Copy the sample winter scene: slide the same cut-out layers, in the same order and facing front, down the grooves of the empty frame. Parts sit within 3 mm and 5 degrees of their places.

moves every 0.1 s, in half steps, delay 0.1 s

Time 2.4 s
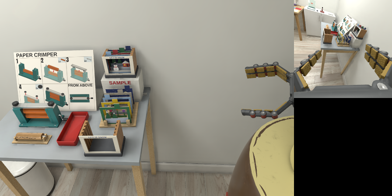C537 R560602387415532542531467589125e623476363

R404514552491496495460
R404514550492496494460
R405514548492496494460
R405512548492496494460
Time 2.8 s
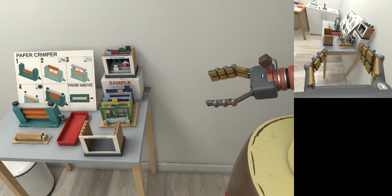C537 R539606398415538536526472592089e599475374

R406512549491496495460
R407512552491496495460
R407514552491496495460
R407512552492496494460
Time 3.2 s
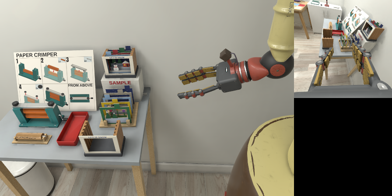C537 R519609409415544529522478595053e578475379

R408512551491496492463
R407512552492496494500
R408512551492494494500
R407512552492494494500
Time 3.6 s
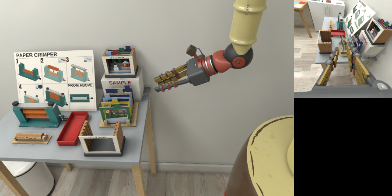C537 R498613419416550523517484597017e562477381

R405510554492496494500
R405512551491496492500
R407512552491496492500
R407512552492496494500
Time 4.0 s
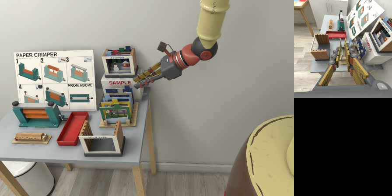C537 R478616431418556516512490599016e549481384

R407512552492496494500
R407510552492496494500
R407510552492496494500
R407512552492494494500
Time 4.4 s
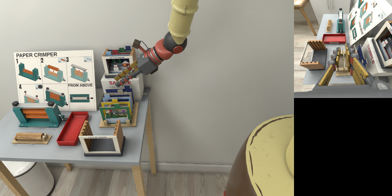C537 R458620441421561509508496600016e538488388

R411516550494494492500
R431532541495498493500
R455546525497500497500
R481548510
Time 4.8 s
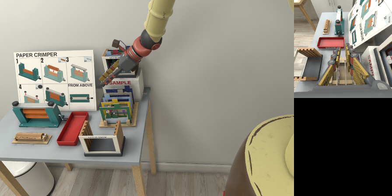C537 R442628450424565503504501600016e529499392

R496538505
R503522500
R504508498
R501498498
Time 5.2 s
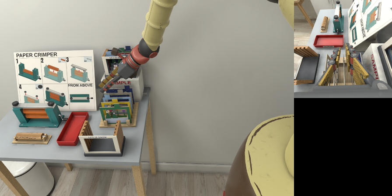C537 R441634450423564503505501600016e527505394

hold
hold
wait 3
R503494497
R504492495
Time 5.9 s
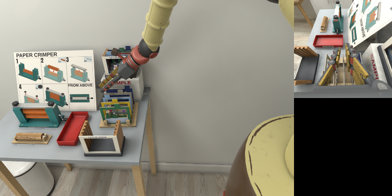C537 R441634450423564504505500600016e527505394

hold
hold
hold
R508506496
R514516496503498500500
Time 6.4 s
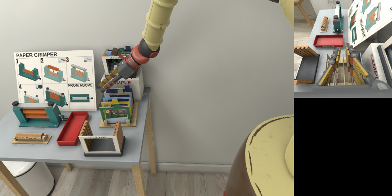C537 R442634450423564504505500600016e528505394

R515526494
R508528496
R505528497
R503522497500500500484
